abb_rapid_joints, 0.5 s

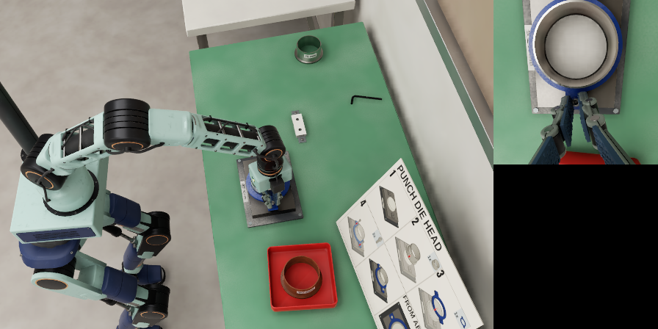R joints 22 44 28 94 -25 49 85, 562 -23 65, -1 1 -100, 93 36 -1, 11. Torso joints 340. Base. Camera 561 -768 1446, -4 53 -85, 100 -5 -8
MoveAbsJ [22.5,44.2,28.1,93.6,-25.3,49.2,84.9], vmax, fine, tool0;
g_MoveTo 10.5;
Set_torso [340.3];
Set_base [0.0,0.0,0.0];

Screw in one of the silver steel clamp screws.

MoveAbsJ [11.3,41.3,12.5,93.7,-11.2,46.7,141.9], vmax, fine, tool0;
g_MoveTo 6.0;
Set_torso [339.4];
Set_base [0.1,0.0,0.0];
